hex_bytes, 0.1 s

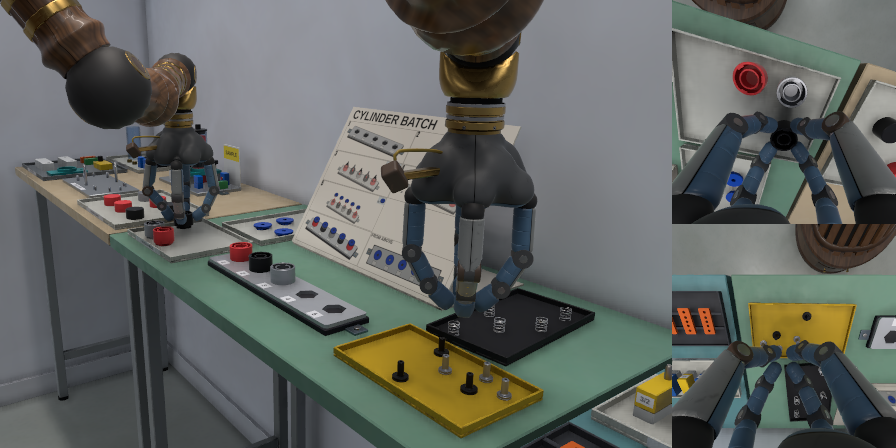R 143 256 659, 0 100 0, 15 0 99, 18, tips 0 -19 179, 18 0 178, 0 19 179, -18 0 178. L -317 325 1293, -1 100 1, -99 -1 -11, 35, tips 0 26 178, 26 0 178, 0 -28 178, -28 0 178. Base. Camera 371, 0 26 97, 100 -1 0

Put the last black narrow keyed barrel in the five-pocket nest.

800800800800800800E828008008008008008008008008008008008008567CB74F7FE80B838E55800800800800800800800800800800800800800800800
